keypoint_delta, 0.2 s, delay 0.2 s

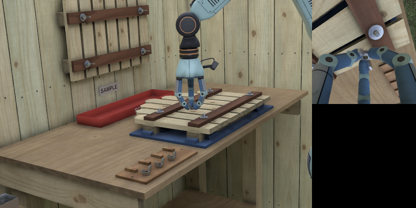R 91 358 1416, 0 100 -1, -9 -1 -100, 11, tips 0 -12 146, 14 8 146, -11 6 146. Base. Camera 467, -1 24 97, 100 6 0

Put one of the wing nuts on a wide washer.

R528500611499499492501500513t500509496i487492493m512494494
